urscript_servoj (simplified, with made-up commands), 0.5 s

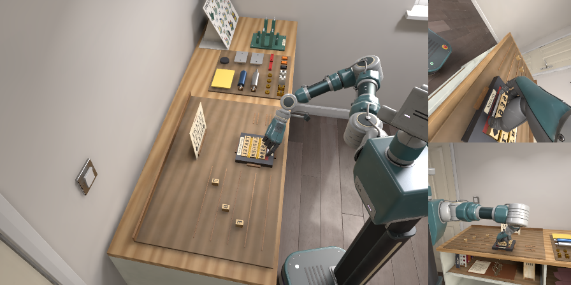R joints 88 121 -117 116 123 -43 -107, 270 -422 905, 32 -12 -94, 34 94 0, 39, tips 16 12 125, 15 86 126, 6 45 64, -10 41 58, -22 41 53. Torso joints 740. Base. Camera 623 488 2030, -8 -65 -75, -99 14 -2
servoj([1.5349, 2.1152, -2.0339, 2.0257, 2.1461, -0.7570, -1.8741])
rq_move(153)
set_thumb([0.016, 0.012, 0.125])
set_index([0.015, 0.086, 0.126])
set_middle([0.006, 0.045, 0.064])
set_ring([-0.010, 0.041, 0.058])
set_little([-0.022, 0.041, 0.053])
set_torso([0.740])
set_base([0.000, 0.000, 0.0000])

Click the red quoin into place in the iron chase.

servoj([1.4311, 2.1708, -1.7668, 2.1679, 2.1198, -0.8978, -1.6315])
rq_move(148)
set_thumb([0.016, 0.009, 0.125])
set_index([0.015, 0.085, 0.126])
set_middle([0.006, 0.044, 0.072])
set_ring([-0.010, 0.039, 0.062])
set_little([-0.021, 0.038, 0.057])
set_base([0.000, 0.000, 0.0002])
